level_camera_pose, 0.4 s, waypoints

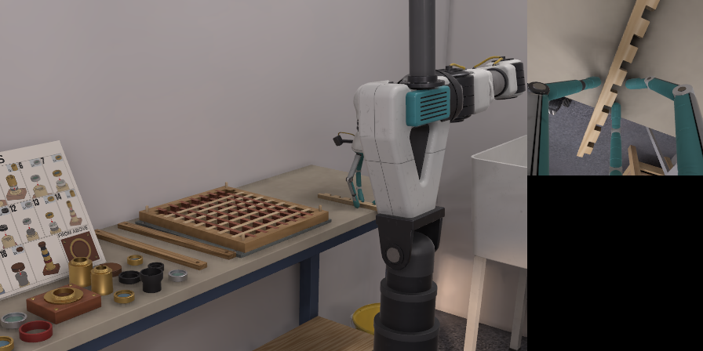R 284 677 2214, 0 100 0, 73 0 68, 41, tips 0 -31 199, 21 13 198, -21 14 198. Base. Camera 689, 0 26 97, 100 0 0
R571669803500600500573500568041t500500500i500500500m500500500 B500500500

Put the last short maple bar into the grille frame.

R571666803500600500572499569042t500503500i503501501m498500500
